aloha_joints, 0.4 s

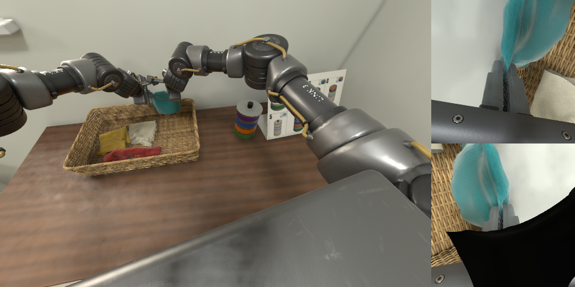R joints 93 5 -102 65 -48 -25 57, 769 -17 217, 70 17 -70, 72 -11 69, 3. L joints 98 10 -116 65 -37 -10 46, 790 77 209, 66 -22 -72, -72 11 -69, 3. Torso joints 757. Base. Camera 120 -24 643, 56 -19 -81, -32 -95 0
[1.714, 0.180, -2.021, 1.132, -0.640, -0.183, 0.806, 0.03, 1.630, 0.094, -1.778, 1.137, -0.835, -0.431, 1.000, 0.03, 0.757, 0.000, 0.000, 0.000]

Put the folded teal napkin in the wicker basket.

[1.635, 0.144, -2.037, 1.020, -0.583, -0.156, 0.758, 0.02, 1.565, 0.074, -1.805, 1.055, -0.756, -0.417, 0.937, 0.04, 0.757, 0.000, 0.000, 0.000]
